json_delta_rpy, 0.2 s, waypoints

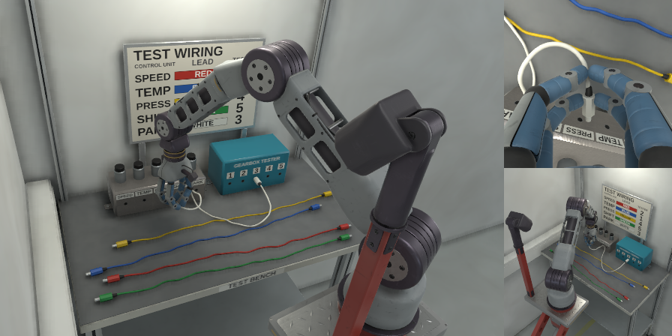R 789 210 95, -6 0 -100, -25 97 1, 0, tips 18 -7 147, 18 8 147, -18 13 145, -18 -12 145. Base. Camera -125 626 905, 67 -49 -56, -53 -84 10

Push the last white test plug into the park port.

{"arm": {"position": {"x": -4.1, "y": -55.5, "z": -2.9}, "rotation": {"roll": -0.2, "pitch": 0.1, "yaw": -13.1}, "thumb": {"thumb_x": 0.2, "thumb_y": 33.6, "thumb_z": -23.9}, "index": {"index_x": 0.0, "index_y": -45.9, "index_z": -37.0}, "middle": {"middle_x": 0.0, "middle_y": -41.6, "middle_z": -28.7}, "ring": {"ring_x": 0.0, "ring_y": 39.8, "ring_z": -27.9}}, "base": {"forward": 0.0, "left": -0.1, "turn_left": 0.0}}
